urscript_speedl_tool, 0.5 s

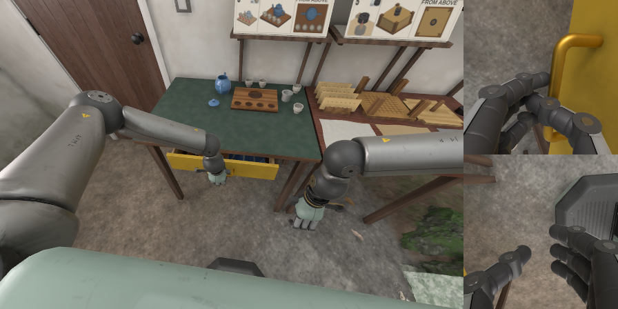R 226 580 194, 0 100 1, -12 1 -99, 20, tips 0 -20 145, 23 18 147, 0 18 146, -23 18 147. L -55 694 416, 4 95 31, 12 -31 94, 0, tips 0 -7 138, 23 1 145, 0 -15 150, -23 2 145. Base. Camera 1382, 0 78 63, 100 0 0

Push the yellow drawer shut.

speedl(in_tool([0.000, 0.000, 0.000, 0.00, 0.00, 0.00]), a=5) # right
rq_move(214) # right
set_thumb([0.000, 0.000, 0.000]) # right
set_index([0.000, 0.000, 0.000]) # right
set_middle([0.000, 0.000, 0.000]) # right
set_ring([0.000, 0.000, 0.000]) # right
speedl(in_tool([0.000, 0.032, 0.010, 0.00, 0.00, 0.00]), a=5) # left
rq_move(255) # left
set_thumb([0.000, 0.000, 0.000]) # left
set_index([0.000, 0.000, 0.000]) # left
set_middle([0.000, 0.000, 0.000]) # left
set_ring([0.000, 0.000, 0.000]) # left
set_base([0.000, 0.000, 0.000])
